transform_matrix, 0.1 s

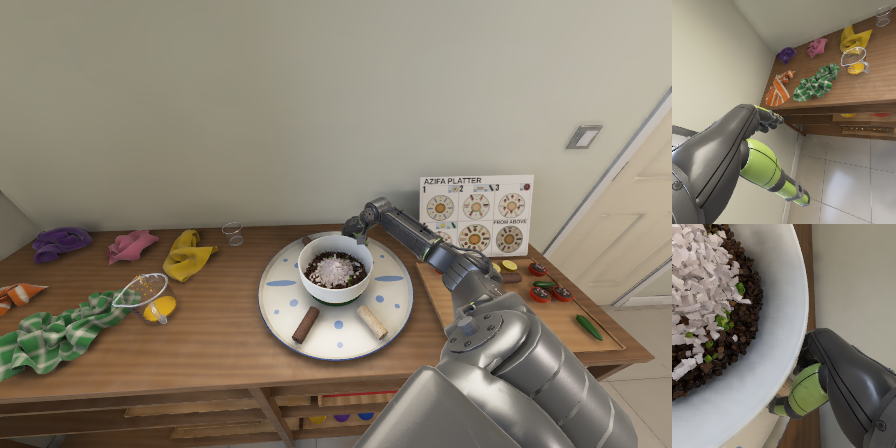R 524 -521 44, 0 -32 -95, 93 35 -12, 37, tips 15 11 124, 15 82 125, 6 43 74, -10 40 66, -21 39 60. L 292 439 468, 0 0 -100, -100 0 0, 96, tips 15 12 123, 21 -106 124, 4 -106 125, -13 -107 122, -28 -104 102. Base. Head -40 37. Camera 88 -56 614, 61 -51 -60, -64 -77 0
right matrix: -0.372 0.928 -0.001 0.524 0.879 0.352 -0.321 -0.521 -0.297 -0.120 -0.947 0.044; gripper: 0.037; thumb: 0.015 0.011 0.124; index: 0.015 0.082 0.125; middle: 0.006 0.043 0.074; ring: -0.010 0.040 0.066; little: -0.021 0.039 0.060
left matrix: 0.000 -1.000 -0.001 0.292 -1.000 0.000 -0.001 0.439 0.001 0.001 -1.000 0.468; gripper: 0.096; thumb: 0.015 0.012 0.123; index: 0.021 -0.106 0.124; middle: 0.004 -0.106 0.125; ring: -0.013 -0.107 0.122; little: -0.028 -0.104 0.102
base: 0.000 0.000 0.000
head: -0.697 0.649

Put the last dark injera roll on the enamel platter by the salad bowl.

right matrix: -0.322 0.947 -0.013 0.501 0.904 0.304 -0.300 -0.535 -0.280 -0.109 -0.954 0.067
left matrix: 0.000 -1.000 0.001 0.292 -1.000 0.000 -0.001 0.439 0.001 -0.001 -1.000 0.468
